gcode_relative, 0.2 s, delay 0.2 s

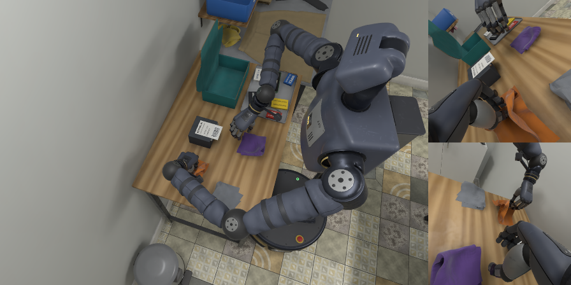R 333 -118 128, 0 0 -100, 75 67 0, 42, tips 15 18 124, 21 75 126, 4 75 125, -12 76 122, -27 78 109. L 544 51 75, 0 0 -100, 31 95 0, 0, tips 16 -37 125, 22 -52 125, 4 -52 126, -12 -47 122, -28 -49 109. Base. Camera 386 500 1217, 6 -46 -89, -99 -11 -1

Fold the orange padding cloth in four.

T1 G91 G1 X0.0 Y0.0 Z0.0 A0.0 B0.0 C0.0 S42.7
T2 G91 G1 X-4.0 Y-8.4 Z18.0 A0.0 B-0.1 C0.3 S0.0
